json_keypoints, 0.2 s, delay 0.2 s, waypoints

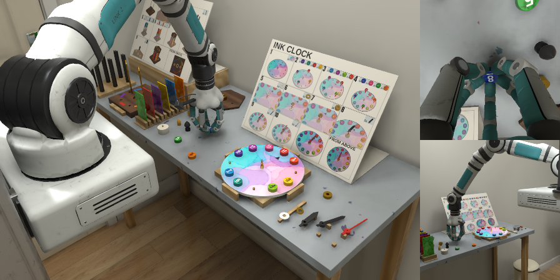R 579 325 33, 0 0 -100, 84 54 0, 18, tips 0 -16 146, 16 -5 146, 11 14 145, -10 14 146, -16 -5 146. Base. Camera -62 -584 721, 48 68 -55, 79 -61 -7
{"arm": {"points": [578.6, 324.5, 153.0, 562.8, 314.3, 32.9, 595.1, 334.8, 33.0], "thumb": [0.0, -16.3, 145.6], "index": [16.0, -5.4, 145.6], "middle": [10.6, 14.1, 145.4], "ring": [-10.0, 14.3, 145.7], "little": [-15.8, -5.1, 145.8]}, "base": [0.0, 0.0, 0.000]}

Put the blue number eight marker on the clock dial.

{"arm": {"points": [551.9, 257.5, 183.0, 541.6, 250.8, 63.0, 561.6, 263.3, 62.9], "thumb": [0.0, 8.0, 129.7], "index": [-15.8, 4.6, 120.2], "middle": [-9.9, -13.5, 119.8], "ring": [9.5, -13.3, 120.3], "little": [16.0, 4.8, 120.9]}, "base": [-0.3, -0.3, 0.000]}
